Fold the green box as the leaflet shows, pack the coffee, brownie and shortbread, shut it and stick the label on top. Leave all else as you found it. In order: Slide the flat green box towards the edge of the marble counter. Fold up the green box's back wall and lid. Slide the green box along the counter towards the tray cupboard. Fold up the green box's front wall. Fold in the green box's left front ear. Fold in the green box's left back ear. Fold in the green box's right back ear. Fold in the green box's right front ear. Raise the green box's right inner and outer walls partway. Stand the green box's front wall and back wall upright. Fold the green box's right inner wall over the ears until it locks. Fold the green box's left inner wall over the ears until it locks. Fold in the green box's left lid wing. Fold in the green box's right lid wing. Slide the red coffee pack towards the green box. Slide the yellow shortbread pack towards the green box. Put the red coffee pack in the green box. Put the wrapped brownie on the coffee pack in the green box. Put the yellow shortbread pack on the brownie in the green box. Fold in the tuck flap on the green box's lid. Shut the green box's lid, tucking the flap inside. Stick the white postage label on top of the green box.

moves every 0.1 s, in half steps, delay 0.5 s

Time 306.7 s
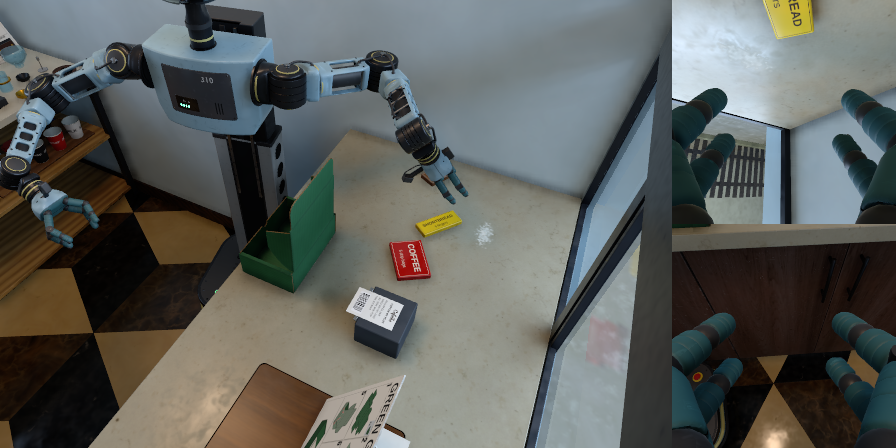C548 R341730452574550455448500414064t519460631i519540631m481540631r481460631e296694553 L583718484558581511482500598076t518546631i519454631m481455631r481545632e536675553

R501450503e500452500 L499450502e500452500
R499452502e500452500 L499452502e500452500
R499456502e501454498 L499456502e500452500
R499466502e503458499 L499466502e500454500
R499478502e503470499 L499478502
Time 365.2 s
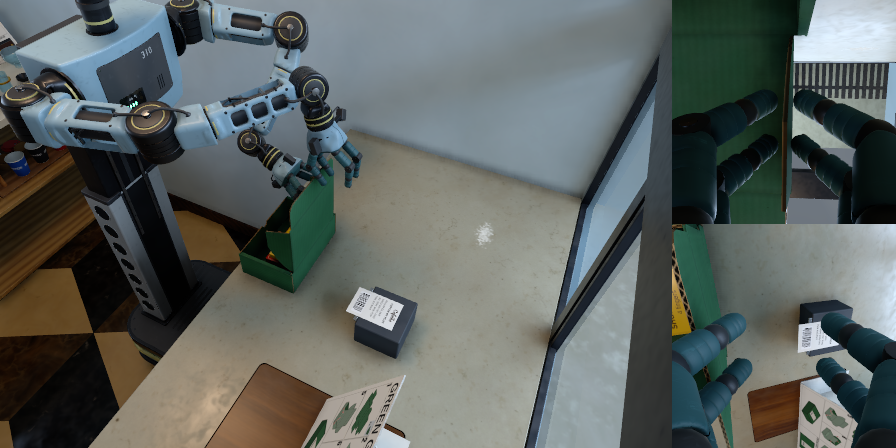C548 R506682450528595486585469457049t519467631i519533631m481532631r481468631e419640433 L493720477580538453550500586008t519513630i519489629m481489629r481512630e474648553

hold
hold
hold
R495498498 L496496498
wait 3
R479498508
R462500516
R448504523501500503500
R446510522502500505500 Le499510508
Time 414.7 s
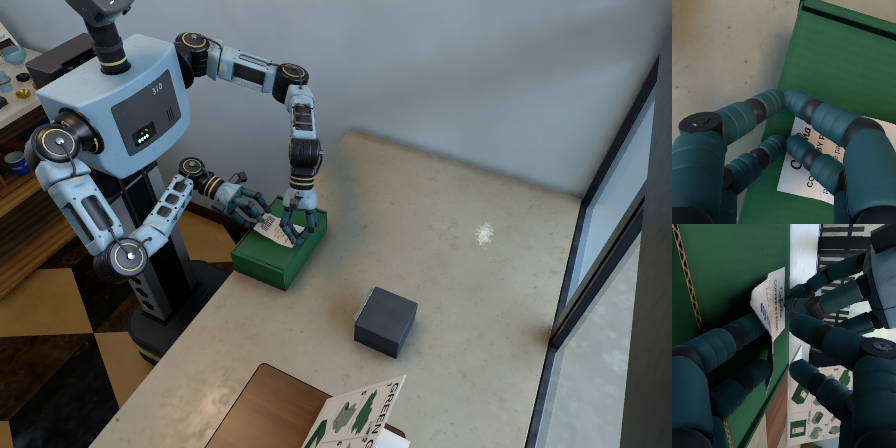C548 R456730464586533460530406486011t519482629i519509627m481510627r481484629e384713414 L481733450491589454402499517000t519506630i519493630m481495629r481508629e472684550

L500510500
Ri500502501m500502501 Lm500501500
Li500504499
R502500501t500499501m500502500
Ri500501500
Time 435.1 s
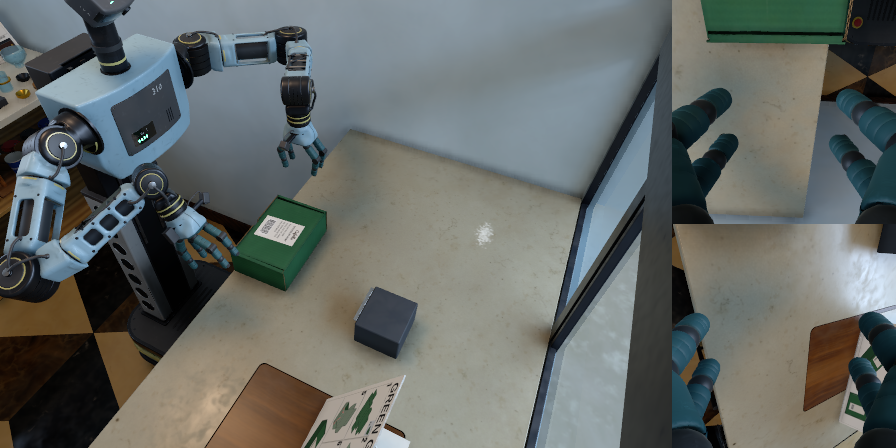C548 R435715417546586478577449463099t519442631i519558631m481558631r481442631e351695389 L483712497503600499410503544070t519543631i519457631m481457631r481543631e472666573

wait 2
R506500467t500493500i500506500m500507500r500493500
R514500429t500492500i500508500m500508500r500492500
R518500401m500507500r500493500
R520498391
R519498388
R521498389
R521498389
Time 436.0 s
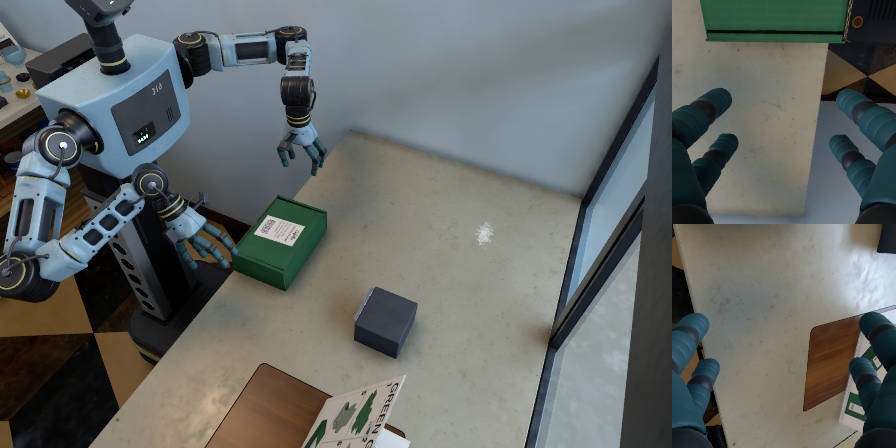C548 R435715416546586478578449463103t519440631i519560631m481559631r481441631e350695389 L483712497503600499410503543070t519543631i519457631m481457631r481543631e472666573

R520498391
R520498391
R519498397
R514498428
R506498461
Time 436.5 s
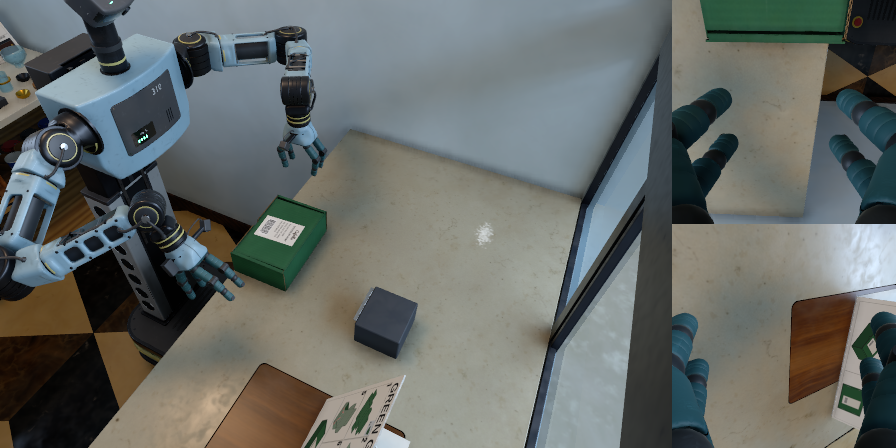C548 R440715394546586479578449463111t519434631i519566631m481566631r481434631e343688387 L482712497503600499410503543070t519543631i519457631m481457631r481543631e472666573

hold
hold
hold
R498500504
hold
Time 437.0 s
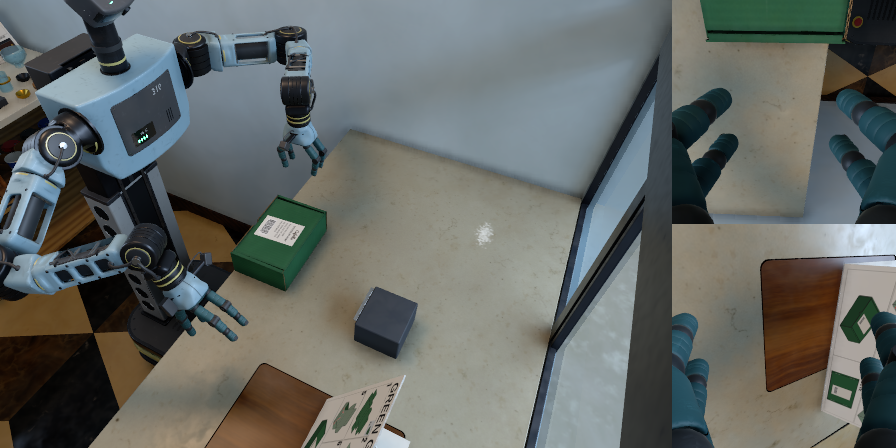C548 R444715372546586479578449462111t519434631i519566631m481566631r481434631e345687386 L483712497503600499410503543070t519543631i519457631m481457631r481543631e472666573

hold
hold
hold
hold
hold
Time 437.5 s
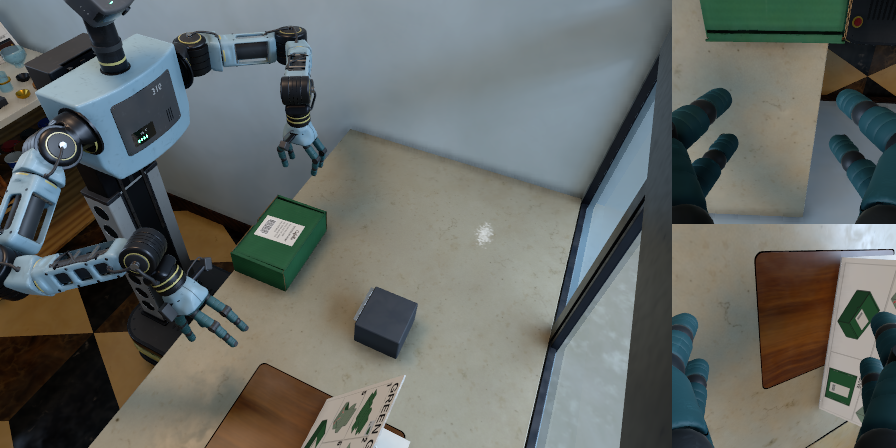C548 R444715370546586478577449463111t519434631i519566631m481566631r481434631e345687386 L482712497503600499410503543070t519543631i519457631m481457631r481543631e472666573

hold
hold
hold
hold
hold
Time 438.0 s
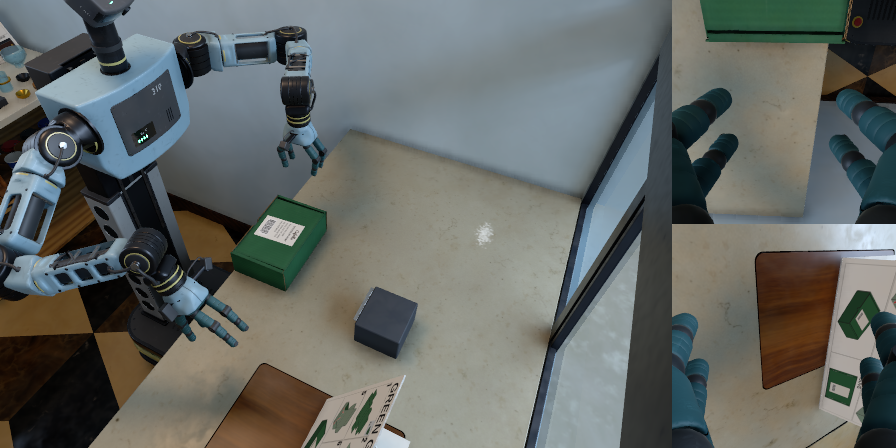C548 R444715371546586478577449463111t519434631i519566631m481566631r481434631e345687386 L482712497503600499410503543070t519543631i519457631m481457631r481543631e472666573

hold
hold
hold
hold
hold
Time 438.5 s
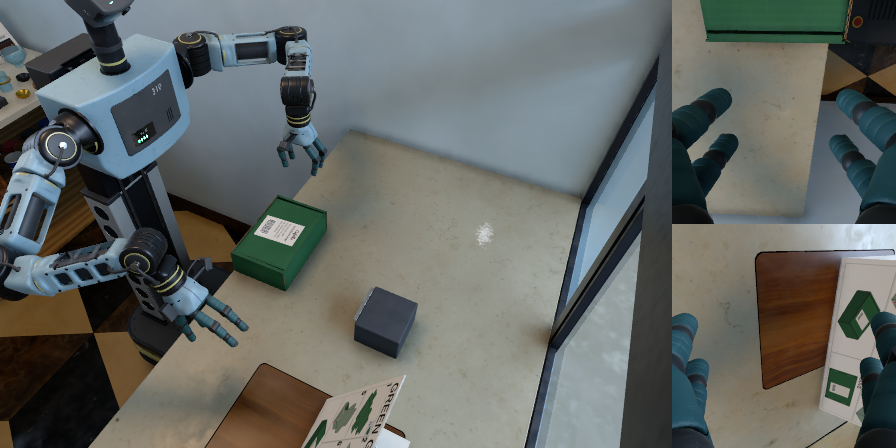C548 R444715371546586478577449463111t519434631i519566631m481566631r481434631e345687386 L483712497503600499410503543070t519543631i519457631m481457631r481543631e472666573

done
